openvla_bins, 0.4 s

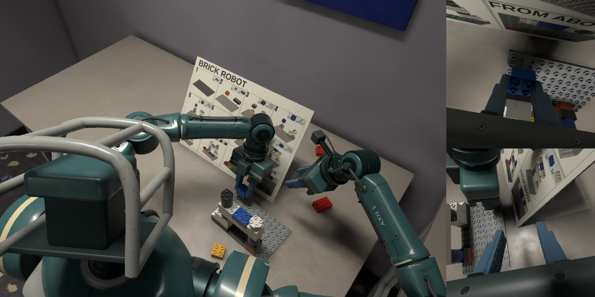R 193 78 876, -44 21 87, 68 -55 48, 44. L 60 118 961, -18 81 55, 73 49 -48, 31. Base. Camera 856, -2 -67 -74

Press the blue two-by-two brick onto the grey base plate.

166 112 171 111 172 158 103 131 137 136 128 128 128 49 128 128 128
